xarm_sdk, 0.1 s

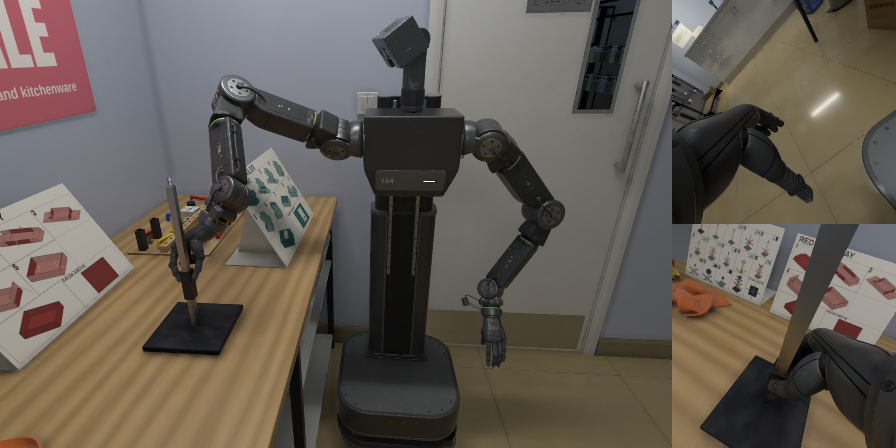R 512 -499 942, 44 7 -90, 6 -100 -5, 17, tips 14 24 104, 18 54 105, 3 54 105, -8 34 56, -18 33 50. L 171 268 493, 0 0 -100, -100 0 0, 81, tips 13 10 103, 18 -89 104, 3 -90 105, -11 -90 102, -24 -88 86. Base. Camera 1235 -91 1386, -91 -10 -39, -10 99 -2
right.set_servo_cartesian([511.7, -498.5, 941.7, -177.1, -26.0, 2.1])
right.set_gripper_position(184)
right.move_thumb(13.7, 24.3, 104.2)
right.move_index(18.2, 54.4, 105.5)
right.move_middle(2.8, 54.2, 104.7)
right.move_ring(-8.4, 33.8, 55.7)
right.move_little(-18.1, 32.6, 50.4)
left.set_servo_cartesian([171.1, 268.1, 493.1, 179.9, 0.0, -90.0])
left.set_gripper_position(850)
left.move_thumb(12.6, 10.4, 103.3)
left.move_index(17.7, -89.0, 104.3)
left.move_middle(3.4, -89.5, 105.3)
left.move_ring(-10.6, -90.1, 102.1)
left.move_little(-23.7, -87.9, 85.7)
base.move(0.0, 0.0, 0.0)

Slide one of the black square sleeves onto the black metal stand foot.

right.set_servo_cartesian([511.4, -497.6, 897.5, -177.0, -26.1, 2.1])
right.set_gripper_position(21)
right.move_thumb(14.4, 36.9, 100.6)
right.move_index(17.7, 47.1, 103.5)
right.move_middle(3.2, 48.5, 103.2)
right.move_ring(-8.5, 33.1, 55.8)
right.move_little(-17.7, 33.3, 50.4)
left.set_servo_cartesian([171.1, 268.2, 493.0, 179.9, -0.1, -90.0])
left.move_thumb(12.6, 10.3, 103.3)
